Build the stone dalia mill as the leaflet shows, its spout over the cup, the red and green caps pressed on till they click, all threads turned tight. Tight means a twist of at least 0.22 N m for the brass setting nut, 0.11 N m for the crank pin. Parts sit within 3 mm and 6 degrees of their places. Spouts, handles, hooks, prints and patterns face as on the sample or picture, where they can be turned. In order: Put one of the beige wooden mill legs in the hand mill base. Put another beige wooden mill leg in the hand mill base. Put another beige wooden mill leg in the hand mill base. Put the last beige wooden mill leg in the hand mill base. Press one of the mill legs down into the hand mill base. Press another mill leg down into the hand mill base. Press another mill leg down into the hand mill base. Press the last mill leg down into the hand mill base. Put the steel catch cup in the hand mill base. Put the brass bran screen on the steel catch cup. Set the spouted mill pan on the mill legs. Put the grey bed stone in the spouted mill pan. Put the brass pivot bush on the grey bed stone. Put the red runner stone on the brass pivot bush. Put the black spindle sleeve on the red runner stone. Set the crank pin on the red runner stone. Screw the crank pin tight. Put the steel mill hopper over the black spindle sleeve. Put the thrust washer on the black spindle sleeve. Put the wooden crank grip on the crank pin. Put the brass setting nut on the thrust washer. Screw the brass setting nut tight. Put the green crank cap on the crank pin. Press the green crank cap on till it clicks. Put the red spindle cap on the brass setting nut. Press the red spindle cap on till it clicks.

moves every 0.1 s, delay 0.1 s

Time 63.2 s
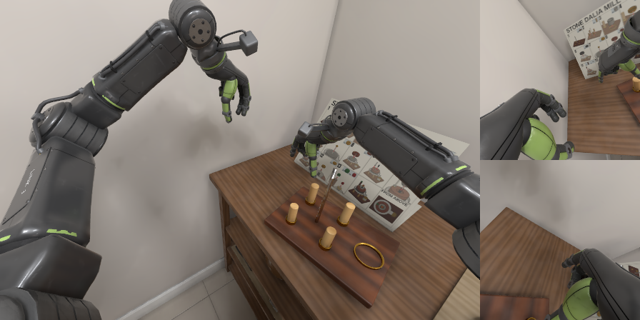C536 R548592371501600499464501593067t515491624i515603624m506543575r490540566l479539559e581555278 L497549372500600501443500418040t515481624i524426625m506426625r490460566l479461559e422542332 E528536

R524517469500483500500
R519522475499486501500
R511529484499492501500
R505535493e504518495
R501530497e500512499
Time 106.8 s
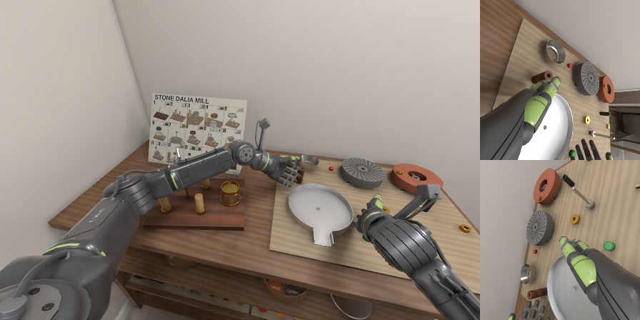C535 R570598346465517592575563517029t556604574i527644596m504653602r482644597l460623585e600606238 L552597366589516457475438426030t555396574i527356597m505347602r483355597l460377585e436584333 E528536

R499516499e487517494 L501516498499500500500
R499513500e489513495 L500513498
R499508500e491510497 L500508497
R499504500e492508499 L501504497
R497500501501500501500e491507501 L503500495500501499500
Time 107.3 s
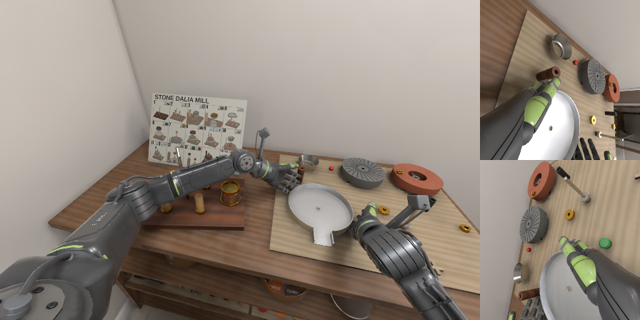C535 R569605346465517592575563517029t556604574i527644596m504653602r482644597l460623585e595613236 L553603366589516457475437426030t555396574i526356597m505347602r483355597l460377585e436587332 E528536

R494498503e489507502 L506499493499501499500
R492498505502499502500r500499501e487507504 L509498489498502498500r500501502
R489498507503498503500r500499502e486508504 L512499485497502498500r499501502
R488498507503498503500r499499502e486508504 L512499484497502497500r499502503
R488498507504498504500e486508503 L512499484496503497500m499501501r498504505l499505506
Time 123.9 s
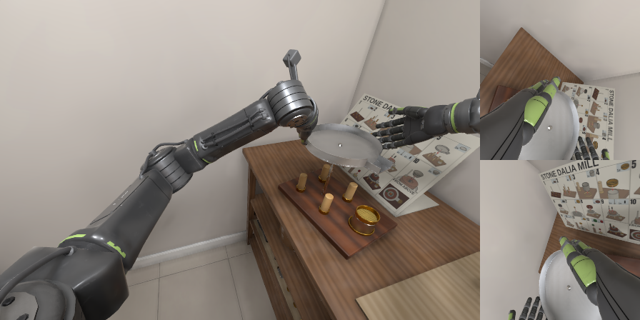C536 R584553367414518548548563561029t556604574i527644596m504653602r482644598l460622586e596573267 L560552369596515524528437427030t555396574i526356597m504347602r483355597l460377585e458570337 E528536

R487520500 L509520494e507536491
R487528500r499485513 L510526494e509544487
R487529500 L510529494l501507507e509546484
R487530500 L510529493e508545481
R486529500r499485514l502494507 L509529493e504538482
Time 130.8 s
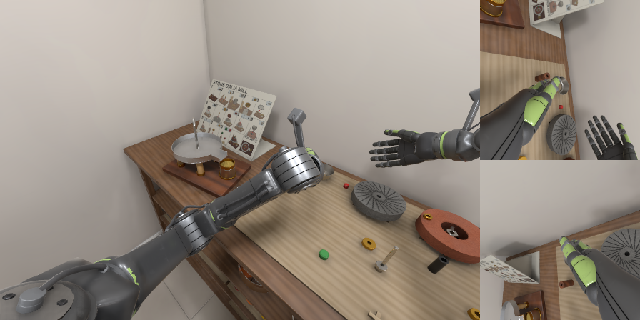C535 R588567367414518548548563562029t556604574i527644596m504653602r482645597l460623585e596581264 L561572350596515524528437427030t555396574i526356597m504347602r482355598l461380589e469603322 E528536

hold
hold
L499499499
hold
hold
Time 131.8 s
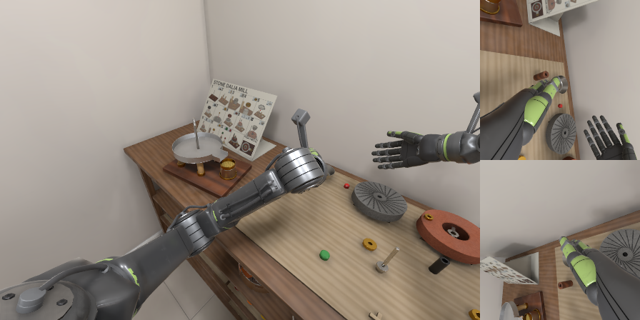C535 R590568366415518549548563561029t556604574i527644596m504653602r482645597l460623585e597582263 L564573350596515522527437427030t555396574i526356597m504347602r482355598l461380589e471603321 E528536

R532521488501506501500 L544514512500505500500
R535524487501507501500 L547515513500506501500e524489498
R537525486500507500500 L548516514500507501500e525486498
R536524487500507500500 L547516514500506500500e528485496
R531522488501506500500 L544515513500505500500e526480499
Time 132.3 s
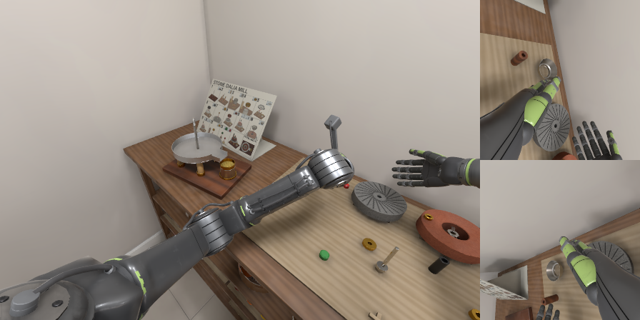C535 R609582359421517559555563555029t556604574i527644596m504653602r482645597l460623585e602590253 L590582357598516511519437425030t555396574i526356597m504347602r482355598l461380589e485597319 E528536

R525519490501505500500 L539514511501505500500e522472505
R515515494500503500500 L524512508501503500500e511477506
R505511497 L509510505500501500500e505489503
R499505499 L500506501
hold
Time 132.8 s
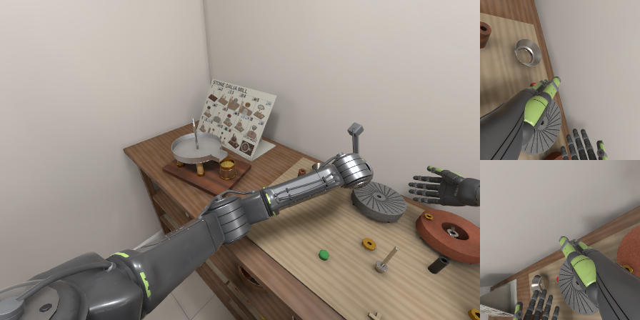C535 R619590356425516564558563552029t556604574i527644596m504653602r482645597l460623585e602593249 L605589361599516505514438423030t555396574i526356597m504347602r482355598l461380589e490589320 E528536

L499499499
hold
hold
hold
R497498500 L497498500
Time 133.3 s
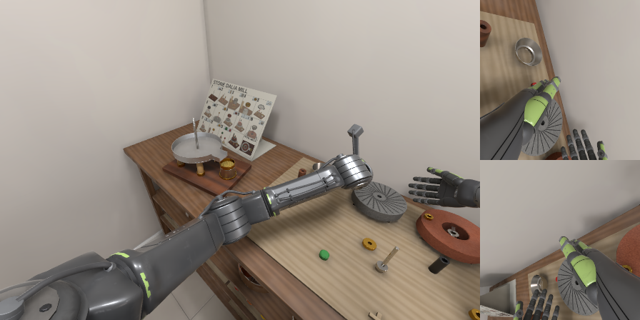C535 R619591356425516564558563552029t556604574i527644596m504653602r482645597l460623585e603593249 L605590360599516505514437423030t555396574i526356597m504347602r482355598l461380589e491589320 E528536

hold
hold
hold
R498503499 L500503499
R498508499 L501508499500501500500
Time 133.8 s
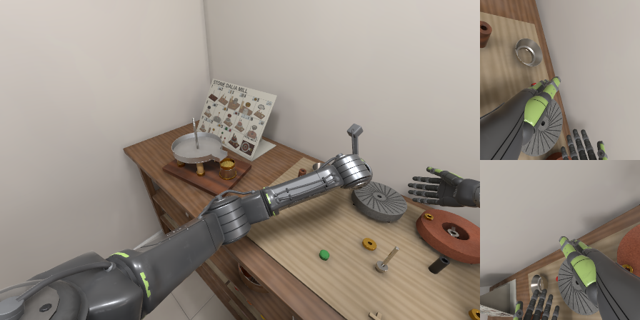C535 R619591356425516564558563552029t556604574i527644596m504653602r482645597l460623585e603593249 L605590361599516505514437423030t555396574i526356597m504347602r482355598l461380589e491589320 E528536

R498513500 L500513499e500502499
R498516500 L500515499e499502499
R497515500 L499515499e500504498
R497512499500501500500 L499513499e501504498
R497508499 L499508499e501500500
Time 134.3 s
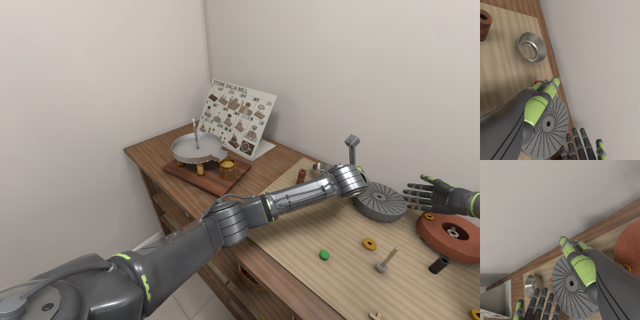C535 R618599356425516564558563552029t556604574i527644596m504653602r482645597l460623585e601597248 L606598360599516505514437423030t555396574i526356597m504347602r482355598l461380589e490592319 E528536

R497503500500500500500 L500503498l500497496e501497501
R495499501500499501500 L503499497500500499500e503495501
R491499502500499502500 L506498496499501498500l499497496e504493501
R487499504501499503500 L509496494499501496500l499497496e506492501
R483500505501498503500r500499502l500498502 L512495492499502495500r500500499l498498497e507491500
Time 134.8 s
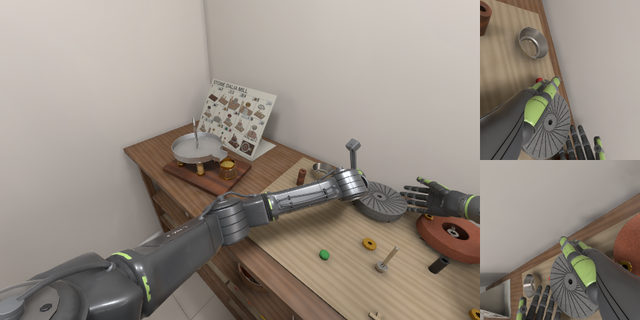C535 R617600357425515564557563552029t556604574i527644596m504653602r483648594l460625582e600597249 L607599360599515504513437424030t555396574i526356597m504347602r483354596l461377585e490590320 E528536

R482500506501498504500 L513495491499502495500r500502502l498499498e508492499
R483500506r498495506 L513496491498503495500r499504505l497501500e508494498
R484501505501497505500r498493508l499495507 L511496491r499504505l497502501e506496498
Rr497492510l498493508 Lm500502502l496503502e504497498
R486499503m499498503r497492510l498492510 L509495491r498506508l496503502
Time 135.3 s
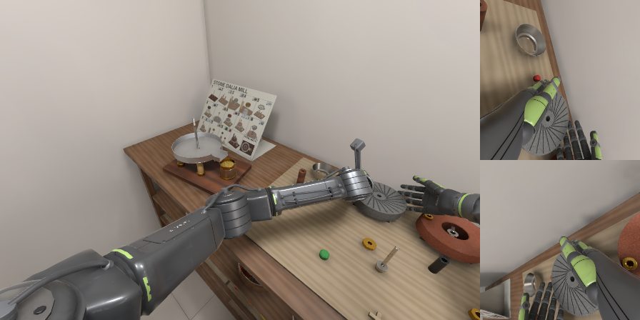C535 R615601358425516564558563552030t556604574i527644596m505655600r484652588l461629576e600598249 L610599359599516505513437424031t555396574i526356597m505345600r483349589l462372578e492585322 E528536

Rr497490512l498491511 L509494492499503493500m500503504r498508510l495503502e503497499
R487497503502497505500r497489513l498490513 L508493491r498509511l495503502
R488496503r497488514l499489513 L507492491499503493500m499503504r499510512l496504503
R488493503r498488514l499489513 L507491491m499503503r500511513l497504503
R488491502503498506500m500499501r499488514l500489513 L507489491r501512514l497503503
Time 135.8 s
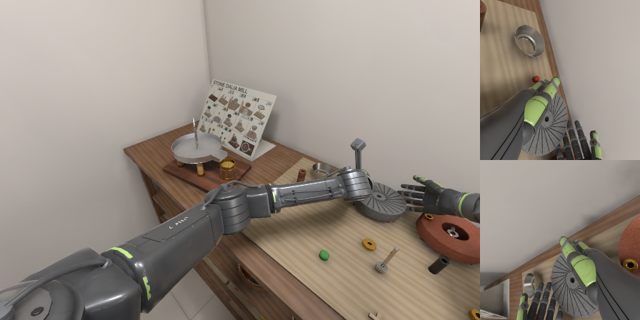C535 R615600357425517564559562552029t556604574i527644596m504653602r481649591l458627579e600598249 L609599359599516505514438423029t555396574i526356597m505347603r480349589l458372578e491583322 E528536

R487488502r499488514l501488513 L507486491r502512515l498503503
R487485502m500500499r501487514l502488514 L507483491m499500500r503513516l499503503
R488484502r503486515l503487514 L507482490m500498499r503514516l500503503
R488486503r503485516l504487514 L507483490m500498498r504515517l501503504
R487489503r504486515l505486515 Lr504517518l501503504
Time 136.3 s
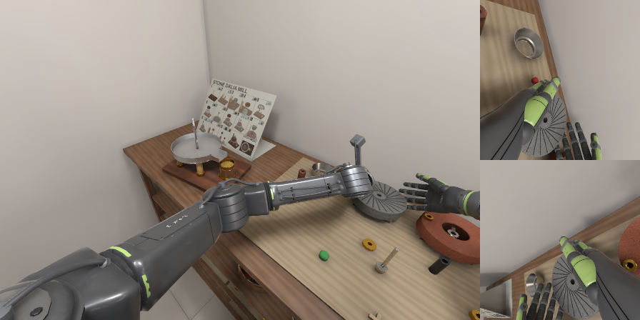C536 R615598357425516564558563552029t556604574i527644596m504653602r479647594l456624582e600597248 L608596359599515505514437423030t555396574i526356597m504347603r480350591l456372577e490582323 E528536

Rr504485515l505486514 Lr504518520l502503504
Rr504485515l505486514 Lr504520520l502503504
Rr504485514l506486513 Lr504520521l503503504
Rr504485514 Lr503519520l503503503
R486492504503497505500l506487512 Lr502521520l503503503
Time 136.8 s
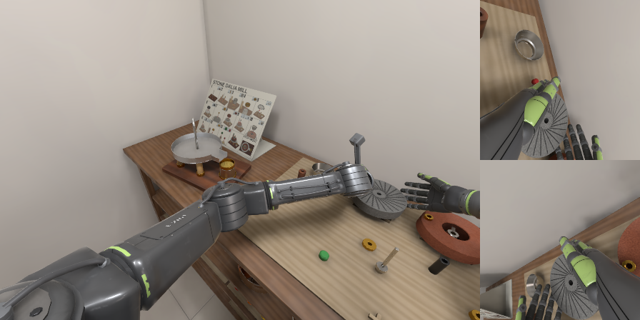C536 R616597356425517565559563551029t556604574i527644596m504653602r482645598l459622586e600597248 L608596359599516505514437423030t555396574i526356597m504347602r483351592l458372578e490582323 E528536

Ll502503503
R485490504l505488511 L510488488r501521521l502502502
R485485504l505488511 L510483488r501523521l502502501
R485479503 L509477488l502502501
R484473503 L508471487r500523521l501502501
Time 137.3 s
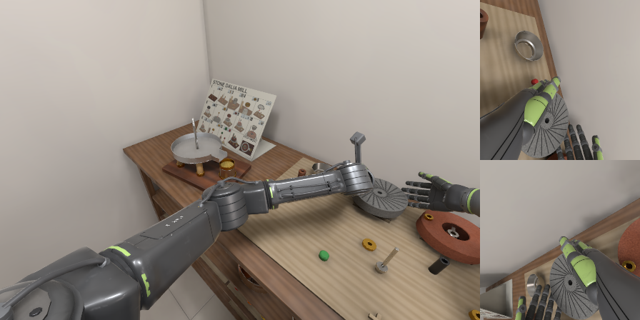C536 R616596356425517565559563551029t556604574i527644596m504653602r484644598l460622586e600596248 L607594359599516506514437423030t555396574i526356597m504347602r484352593l459373579e489582323 E528536

R483469502r500487513l505488510 L507467487r500524522l501501500
R480465502 L504463487r500525522l501501500
R478464501r500487512l505489510 L502462486499505493500r500526522l501501499
R476464499r500488512l504489510 L500463485l501500499
R474465498504498505500l504490509 L497463484499506494500
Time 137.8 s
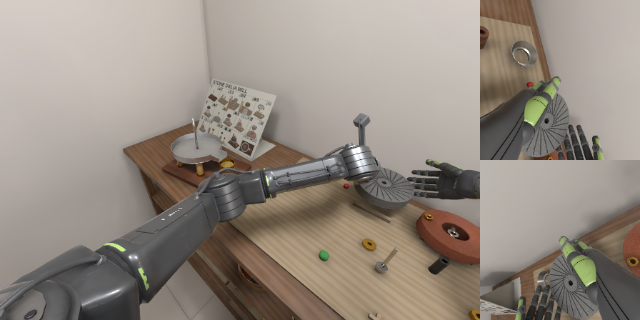C536 R613583355426517565559563551029t556604574i527644596m504653602r483644599l461621586e602593249 L605581358599516505514437424030t555396574i526356597m504347602r482352593l459373579e488578326 E528536

R471466496504499505500r500486512l504489510 L494463483r502528524l501502501
R468467495r500484514 L490465482499506493500l500502502e488492508
R470472493502499504500r499492506l499502499 L486469485499505494500r502525519l500502504e486494508
R478476490501501502500r499510491l497508493 L478477493499504498500r499487490l500502504e482496509
R478478490501502501500r499514487l496510491 L477478493r499481486e482496508
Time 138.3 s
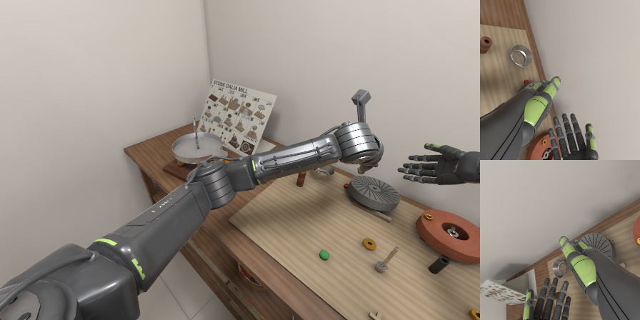C535 R600566352426512566557564552029t556604574i527644596m504653602r483635607l463616592e603592251 L597564352599511498506436423030t555396574i526356597m504347602r483377615l460375582e482572332 E528536

R477478489 L476477492500503499500r499479483l500502503e481495508
R475477489500501501500r500504495l499504496 L475476490r500491491e483494507
R474475488500502500500 L474476490500502499500r500495495e482493507
R474475488500502500500 L475476490500503499500r500498498e483492506
R475476488500502500500l500501498 L475477491e482490506
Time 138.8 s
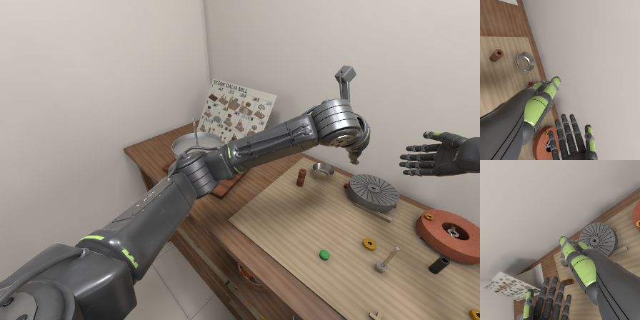C535 R588554347428512569558564550029t556604574i527644596m504653602r482644597l460623585e602591252 L584552347599510494502436423030t555396574i526356597m504347602r482355598l460377585e472569336 E528536

R475476489501502500500 L475477490500502500500e484490505
R474478488l500500499 L474478489500503500500
R472478487500502500500l500499501 L473478489500503500500
R470480486500502500500e498489509 L470480488500503500500
R467484485500502500500 L467484487500503500500
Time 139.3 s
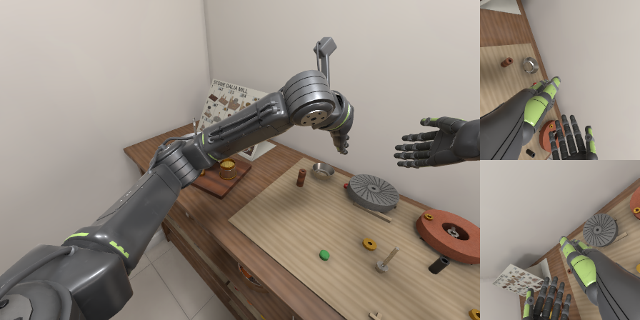C535 R573543341431511572560564548029t556604574i527644596m504653602r482645597l460623585e601586256 L570541342599510490498436423030t555396574i526356597m504347602r482355598l460377585e462564338 E528536

R467489484500503500500 L466489487500503500500
R467494485500503500500 L467494487500503500500
R470498486500502500500 L471499488500503500500
R478501490500502500500 L479501491
R487501493 L488501494e485500500
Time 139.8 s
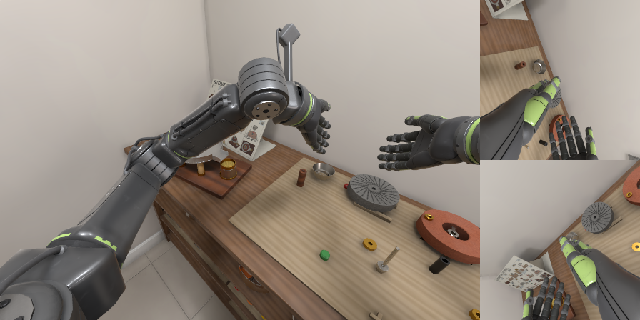C535 R558540334435511575563564544029t556604574i527644596m504653602r482645597l460623585e598585261 L554539336598510485495436423030t555396574i526356597m504347602r482355598l460377585e450565339 E528536

L495501496500501500500e491500500
R499499498
hold
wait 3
R501500498 L501498498
hold
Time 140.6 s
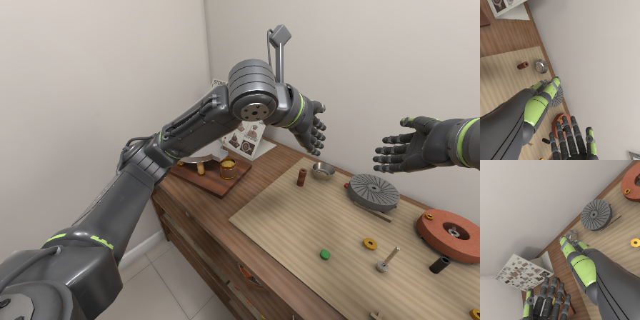C535 R557540333435511575563564544029t556604574i527644596m504653602r482645597l460623585e597585261 L553539335598510485494436424030t555396574i526356597m504347602r482355598l460377585e448564339 E528536

hold
L500499499
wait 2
R498499500 L502499498
R495498501 L504499496
R495498501 L504499497
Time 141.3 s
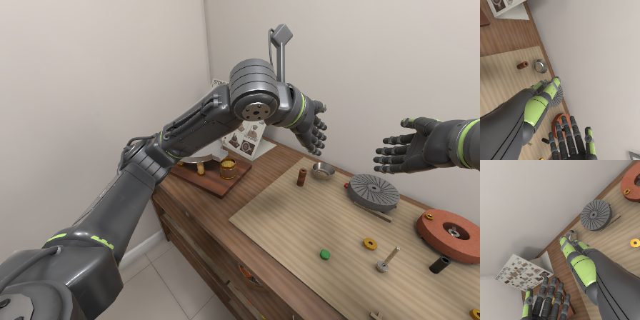C535 R556540334435511575563564544029t556604574i527644596m504653602r482645597l460623585e597585262 L554539335598510484494436424030t555396574i526356597m504347602r482355598l460377585e449564339 E528536

hold
hold
hold
B502504504
B507512515
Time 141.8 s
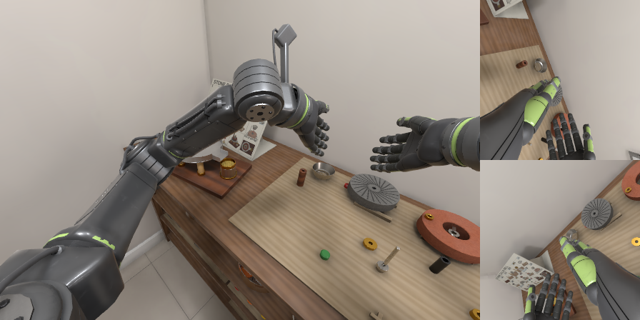C535 R556540334435511575563564544029t556604574i527644596m504653602r482645597l460623585e597585262 L555539334598510485494436424030t555396574i526356597m504347602r482355598l460377585e449564339 E528536

B513523528
R496500504500500500500 B519534541
B523543551
B526551560
B528555565
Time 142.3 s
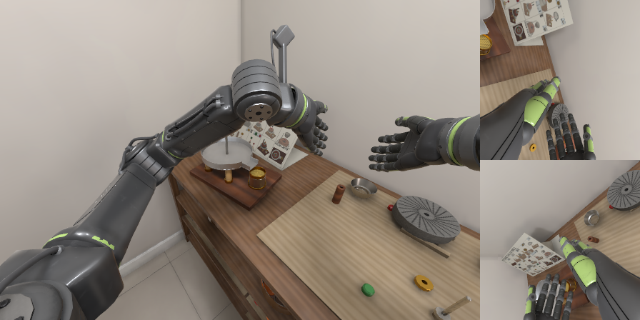C535 R555540335435511575562564545029t556604574i527644596m504653602r482645597l460623585e595585262 L554539335598510485495436424030t555396574i526356597m504347602r482355598l460377585e448564339 E528536

B529558568
B528557567
R499499497 B527555565
B526550560
B523543552
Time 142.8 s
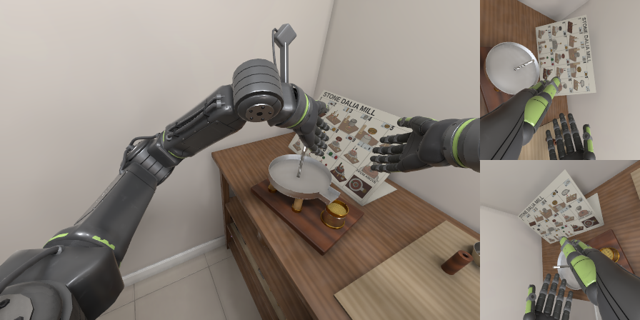C536 R555540333435511575562564545029t556604574i527644596m504653602r482645597l460623585e599585256 L554539334598510485494436424030t555396574i526356597m504347602r482355598l460377585e453564337 E528536

B518534541
B512523529
L503498494 B507512515
hold
hold
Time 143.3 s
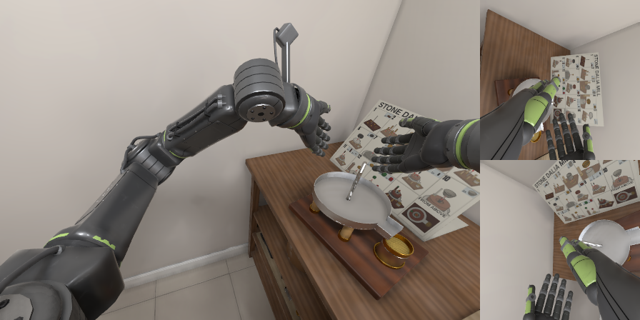C536 R556540333435511575563564544029t556604574i527644596m504653602r482645597l460623585e598585260 L555538333598510484494436424030t555396574i526356597m504347602r482355598l460377585e451564338 E528536

hold
hold
L497500503500500500500
hold
hold
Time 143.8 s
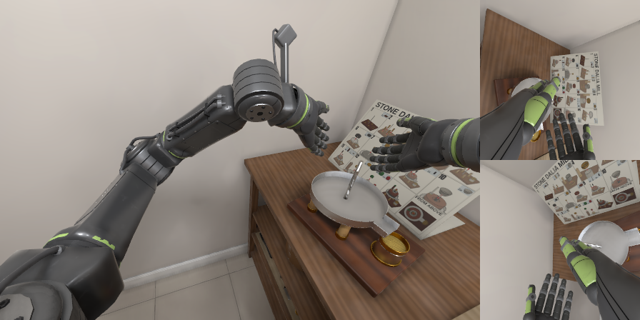C535 R556540334435511575562564545029t556604574i527644596m504653602r482645597l460623585e597585262 L555539334598510484494436424030t555396574i526356597m504347602r482355598l460377585e449564339 E528536

hold
hold
L500499499 B497496493
B493488481
B488480466
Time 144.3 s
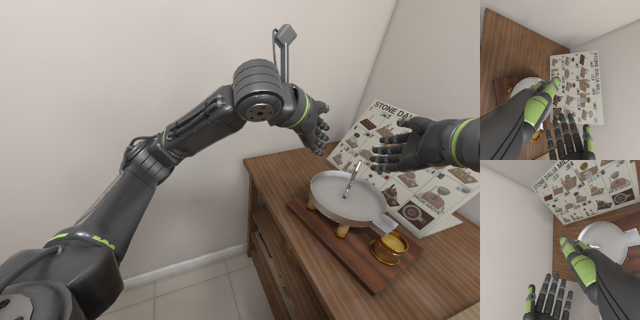C536 R556540334435511575563564544029t556604574i527644596m504653602r482645597l460623585e597585262 L555539334598510484494436424030t555396574i526356597m504347602r482355598l460377585e449564338 E528536

B483472454
B478466442
B475461435
B473458429
B471457426
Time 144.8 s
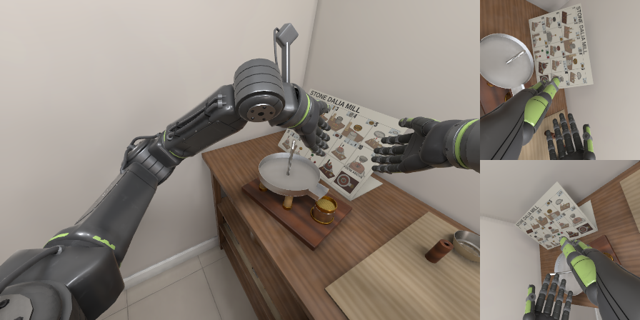C536 R556540333435511575562564545029t556604574i527644596m504653602r482645597l460623585e594585266 L555539334598510484494436423030t555396574i526356597m504347602r482355598l460377585e445564340 E528536

B471457425
B472458427
B474461432
B477465440
B481470450
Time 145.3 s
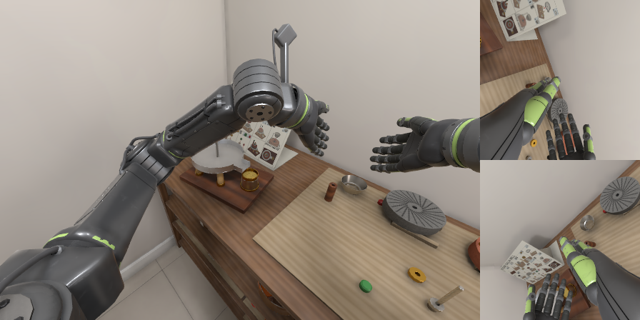C535 R555540334435510575562564545029t556604574i527644596m504653602r482645597l460623585e596585263 L554539335598510484495436423030t555396574i526356597m504347602r482355598l460377585e448564340 E528536

B485477461
B490485474
B496493488
hold
hold
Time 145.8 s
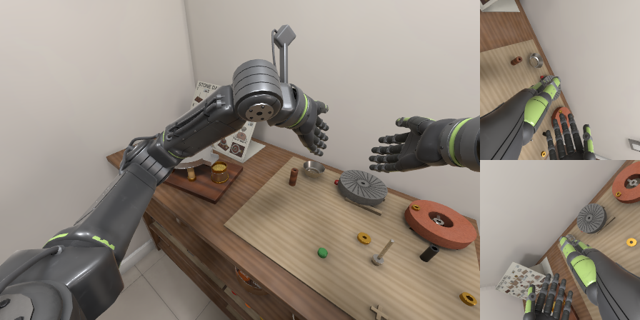C535 R555540334435511575562564545029t556604574i527644596m504653602r482645597l460623585e596585263 L554539335598510485495436423030t555396574i526356597m504347602r482355598l460377585e448564340 E528536

hold
hold
hold
hold
hold
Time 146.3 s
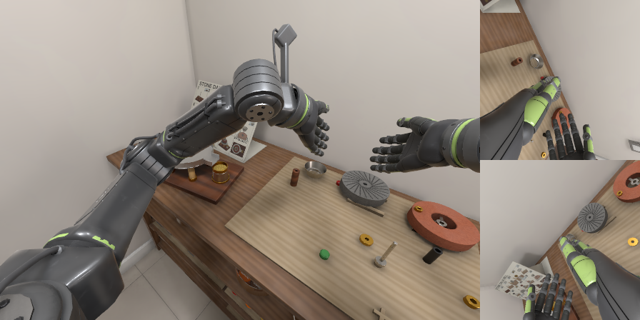C535 R556540334435511575562564545029t556604574i527644596m504653602r482645597l460623585e596585262 L554539334598510484494436423030t555396574i526356597m504347602r482355598l460377585e449564339 E528536

hold
hold
R504503502
R510507505
R520515511500499500500
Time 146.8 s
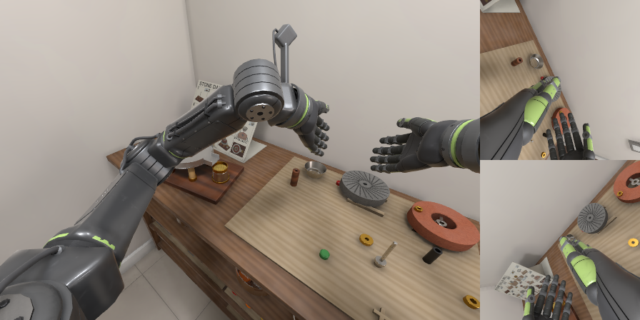C535 R557541335435511575562564545029t556604574i527644596m504653602r482645597l460623585e597586262 L555539335598510484494436423030t555396574i526356597m504347602r482355598l460377585e449564339 E528536

R529522516500499499500
R535527520499499499500 L504503502
R537529522499499499500 L508507506
R537530523499499499500 L515515512500499501500
R538531523500499499500 L521522519501498501500
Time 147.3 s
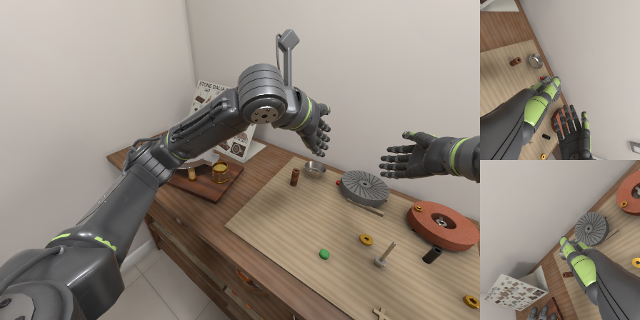C535 R574555345434513574562564545029t556604574i527644596m504653602r482645597l460623585e599593254 L557541337598510485495436423030t555396574i526356597m504347602r482355598l460377585e450565339 E528536

R538530523500499499500 L525528523501498501500
R537530523499499499500 L527530525500497501500
R537529523 L529531526500497501500e518512497
R537529522499499499500 L529531526501497501500e518509497
R537529522 L528530527501497501500
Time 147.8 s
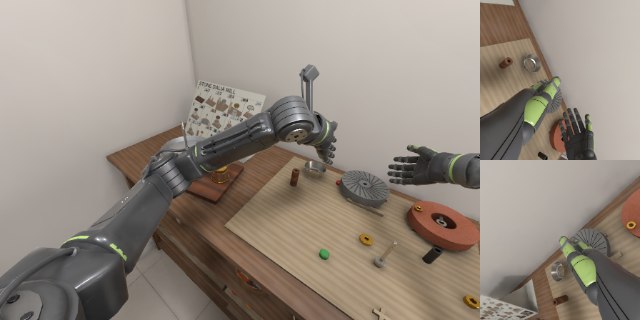C535 R597573359432515571562563546029t556604574i527644596m504653602r482645597l460623585e600595251 L574559351599513489500437423030t555396574i526356597m504347602r482355598l460377585e460573337 E528536

R536528523500499499500 L528530526
R533527522 L529531526500498501500
R529524519499499499500 L529531527500497501500
R518519512 L528530527501497501500
R507513505 L528530526501497501500
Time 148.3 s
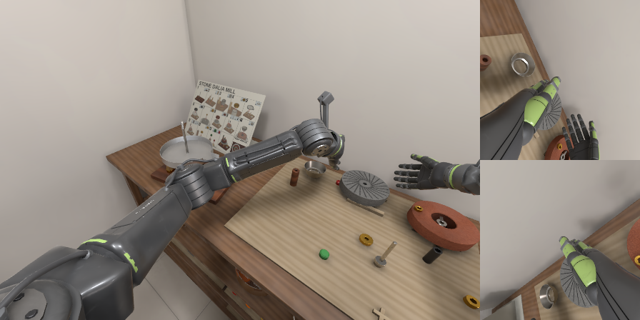C536 R613588369430516570561563547029t556604574i527644596m504653602r482645597l460623585e599588257 L590576366599515493504437422030t555396574i526356597m504347602r482355598l460377585e473578333 E528536

R500506501 L526528524500497501500e532498489
L521524520500497501500e530495490
R498499499 L512518513
L505513506
L500506502
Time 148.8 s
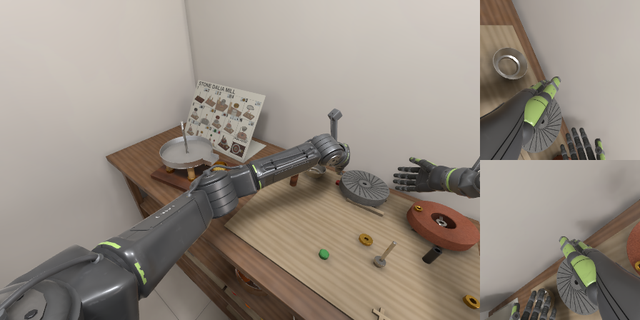C535 R614590369430516570562563547029t556604574i527644596m504653602r482645597l460623585e598589257 L600588375599516496507438422030t555396574i526356597m504347602r482355598l460377585e484578328 E528536

hold
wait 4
R498498500 L498498499
hold
hold
R498498499
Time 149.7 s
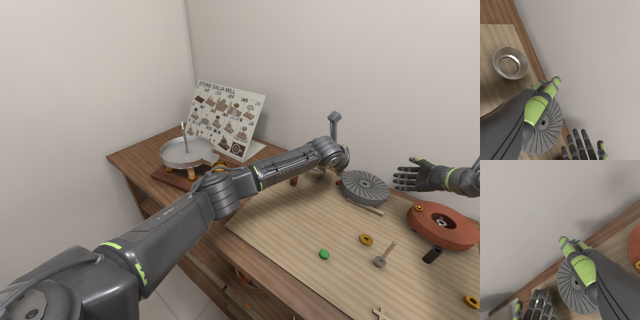C535 R614590370431516570562563547029t556604574i527644596m504653602r482645597l460623585e598589258 L600589375599516496507437422030t555396574i526356597m504347602r482355598l460377585e485578328 E528536

hold
hold
Le505506496
Le509513492
Le510516489
L499499499e511515488
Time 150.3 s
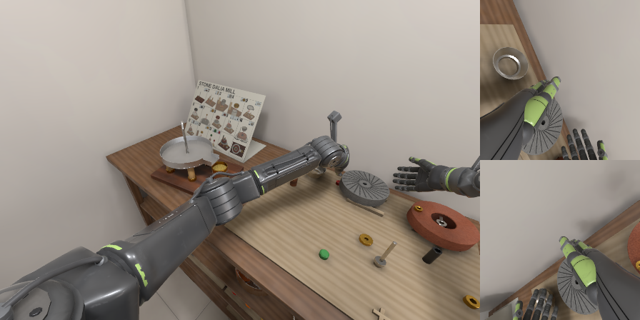C535 R614590369430516570562563547029t556604574i527644596m504653602r482645597l460623585e598589258 L600589375599516496507437422030t555396574i526356597m504347602r482355598l460377585e487583325 E528536

Le512514487
Le512512487
Le513511487
Le514510486
Le512507488
